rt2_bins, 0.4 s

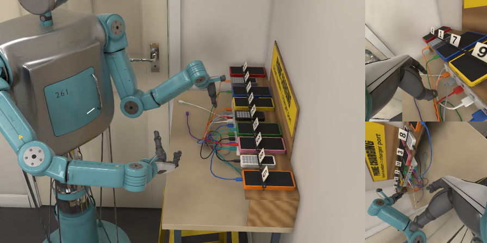R 433 124 201, -59 78 21, 35 48 -80, 96, tips 15 -12 123, 21 106 124, 4 106 125. L 319 529 143, 24 20 -95, 63 -77 0, 35, tips 15 -13 124, 15 -84 125, 6 -44 74. Base. Camera 1227 -711 1072, -54 62 -56, 75 66 0

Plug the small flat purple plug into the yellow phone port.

0 128 128 128 128 128 128 0 128 128 128 128 128 128 128 128 128 134 128 121 128 128 129 224 128 121 128 128 139 128 128 128 128 128 128 128
